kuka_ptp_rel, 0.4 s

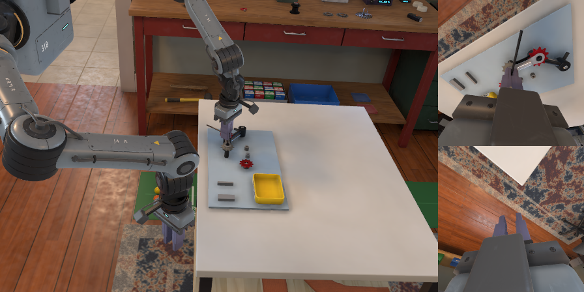R joints 70 52 -90 89 -73 -11 71, 480 -339 114, 0 0 -100, 81 -59 0, 22. L joints 92 16 -131 72 -51 13 -59, 561 172 101, 0 0 -100, 49 87 0, 3. Torso joints 526. Base. Camera 623 -1109 984, -5 81 -59, 99 12 7

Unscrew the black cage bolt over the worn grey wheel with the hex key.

R: PTP_REL {A1 0.02, A2 0.02, A3 0.03, A4 0.00, A5 -0.05, A6 0.01, A7 -0.02}
L: PTP_REL {A1 0.42, A2 -0.63, A3 -1.57, A4 -1.29, A5 1.27, A6 1.52, A7 -48.76}
L: GRIP(0.0)
